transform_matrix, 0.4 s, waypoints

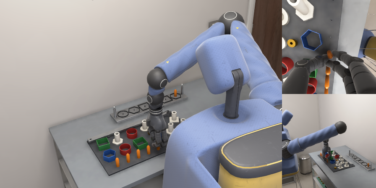R 542 31 852, 0 1 -100, -99 -14 0, 0, tips 0 -11 175, 15 17 179, -15 -1 173. Base. Camera -563 487 1822, 82 -29 -50, -36 -93 -6
matrix: 0.136 -0.991 0.004 0.542 -0.991 -0.135 0.007 0.031 -0.007 -0.005 -1.000 0.852; gripper: 0.000; thumb: 0.000 -0.011 0.175; index: 0.015 0.017 0.179; middle: -0.015 -0.001 0.173
base: 0.000 0.000 0.000

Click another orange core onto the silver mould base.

matrix: 0.135 -0.991 -0.003 0.547 -0.991 -0.135 0.002 0.028 -0.002 0.003 -1.000 0.899; thumb: 0.000 0.014 0.161; index: 0.015 -0.014 0.165; middle: -0.015 -0.011 0.167
